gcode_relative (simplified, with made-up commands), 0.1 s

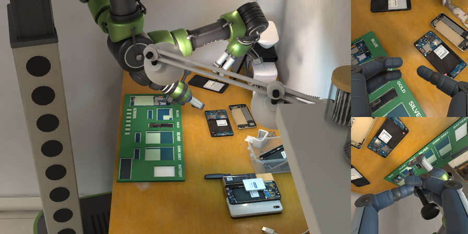R 407 -89 206, -43 17 -89, -70 -68 21, 0, tips 0 -1 126, 12 1 129, -12 14 130. L 331 -36 78, 49 43 -76, 60 -80 -6, 22, tips 0 20 129, 12 -19 131, -12 -19 131. Base. Camera -116 -1398 1054, 23 78 -58, 96 -28 0

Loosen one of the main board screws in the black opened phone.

T1 G91 G1 X-0.2 Y10.0 Z-15.3 A-1.9 B-1.5 C1.0 S0.0
T2 G91 G1 X0.4 Y-1.2 Z-0.6
